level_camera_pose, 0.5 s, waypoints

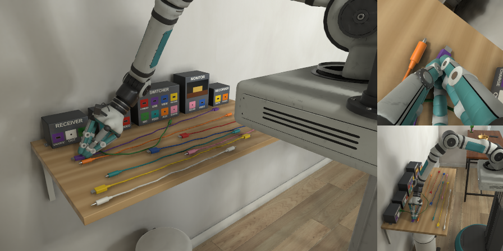R -298 394 761, -56 71 -43, -40 23 89, 0, tips 0 -6 150, 11 -3 152, 4 6 150, -7 9 148, -8 -5 151. Base. Camera 1336, 0 38 93, 100 -1 0
R425598440444571457460523589000t500500500i500500500m500500500r500500500l500500500 B500500500

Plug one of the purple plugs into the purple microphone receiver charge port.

R425591440445571457459522588003t500515492i477508488m488484490r510486490l521509488
